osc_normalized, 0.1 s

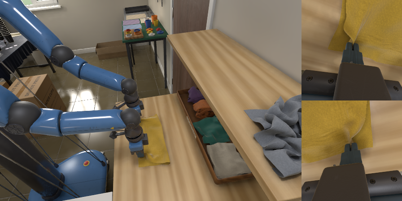R 550 -191 32, 5 0 -100, -6 -100 0, 2. L 552 7 32, 5 1 -100, 15 -99 0, 2. Base. Camera 590 -596 668, 5 76 -65, 99 -13 -8

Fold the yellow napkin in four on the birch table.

[-0.006, 0.011, -0.024, 0.000, 0.000, 0.000, 0.92, -0.006, 0.013, -0.028, 0.000, 0.000, 0.000, 1.00, 0.000, 0.000, 0.000]
